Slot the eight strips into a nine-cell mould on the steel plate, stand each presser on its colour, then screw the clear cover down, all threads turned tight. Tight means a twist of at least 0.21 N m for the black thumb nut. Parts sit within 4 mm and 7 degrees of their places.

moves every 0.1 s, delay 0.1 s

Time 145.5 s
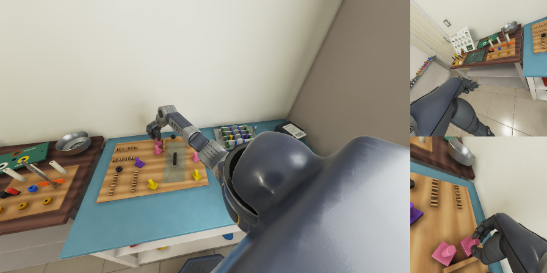C544 R431650401500600500413500549011t515532624i524559626m506558626r490540566l478539560e508607335 L376580201501600500579500438096t515512623i521394624m504394625r487393622l472396602e420582134 E448544

Rt500502499i500498499m500499499
Rt500507498i499497499m500498498r500500499l500500499
Rt501511498i499496499r500500497l501500497
Rt501509498m500497498
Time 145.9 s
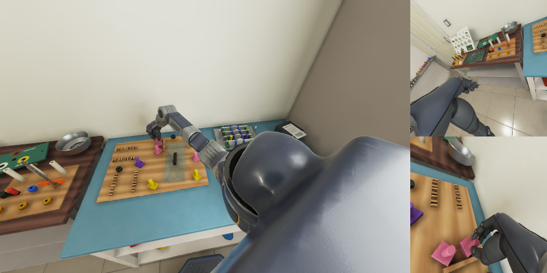C544 R431650401500600500413500549010t515532624i524557625m506556626r490540566l478539560e508607335 L376580201501600500579500438096t515512623i521394624m504394625r487393622l472396602e420582134 E448544

Ri499495498m500496498r500500497l501501497
Rr500500497l501501497
hold
Rt501509497r500500497l500500498
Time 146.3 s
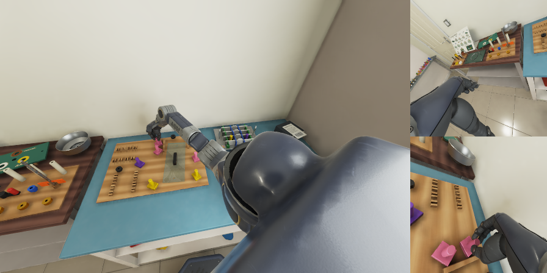C544 R431650401500600500413500549008t515533624i524557625m506556625r490540562l479540556e508607335 L376580201501600500579500438096t515512623i521394624m504394625r487393622l472396602e420582134 E448544

R500493500l500500498
R500486500r500501497l500500498
R501476499i499494498l500501498
R503467499501501500500r500501498
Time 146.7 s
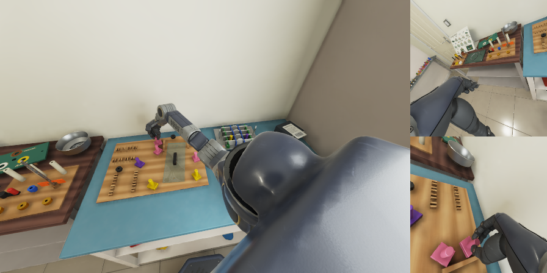C544 R431647401500600500413500549008t515533624i524557625m506556625r490540559l479540553e508606335 L376580201501600500579500438096t515512623i521394624m504394625r487393622l472396602e420582134 E448544

R508459501501502500500t501510497m500495498r500501499l500501499
R517457502500504500500r500501499l500501499e510489510
R530465504499505500500
R542476505499505500500t501511497r499501499
